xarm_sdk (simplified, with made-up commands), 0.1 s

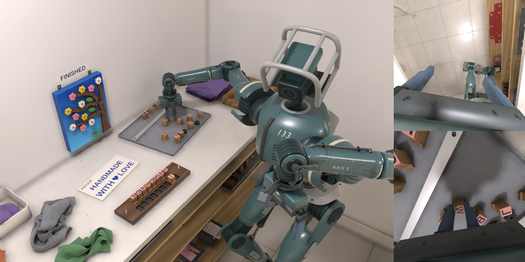R 208 -667 833, 0 0 -100, -98 20 0, 22. L 369 348 1164, 0 0 -100, 0 -100 0, 110. Base. Camera 866 832 1927, -38 -71 -59, -88 48 -1
right.set_servo_cartesian([208.2, -667.3, 832.7, -179.9, 0.2, -101.3])
right.set_gripper_position(174)
left.set_servo_cartesian([369.2, 347.9, 1164.3, 179.9, 0.0, 0.0])
left.set_gripper_position(850)
base.move(0.0, 0.0, 0.0)

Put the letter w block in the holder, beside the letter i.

right.set_servo_cartesian([208.3, -667.3, 832.7, -179.9, 0.2, -101.3])
right.set_gripper_position(100)
left.set_servo_cartesian([369.2, 347.9, 1164.4, 179.9, 0.0, 0.0])
base.move(-0.2, 0.0, 0.0)
